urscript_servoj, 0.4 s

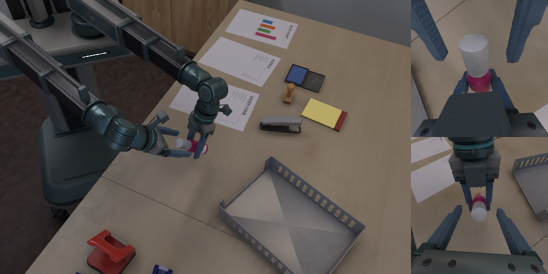R joints -28 156 156 47 -81 108, 633 334 143, -20 71 -68, 98 16 -13, 70. L joints 26 91 123 15 -93 -100, 620 376 76, 7 -26 -96, -96 -27 1, 37. Torso joints 567. Camera 1279 150 1009, -58 24 -78, 34 94 3
servoj([-0.4883, 0.156, 0.156, 0.8119, -1.4147, 1.8886]) # right
rq_move(31) # right
servoj([0.4499, 0.091, 0.123, 0.2698, -1.6241, -1.7414]) # left
rq_move(136) # left
set_torso([0.567])

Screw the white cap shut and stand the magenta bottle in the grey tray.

servoj([-0.3565, 0.149, 0.150, 1.1817, -1.4973, 1.7757]) # right
servoj([0.4585, 0.103, 0.135, 0.4721, -1.5467, -1.5049]) # left
rq_move(160) # left
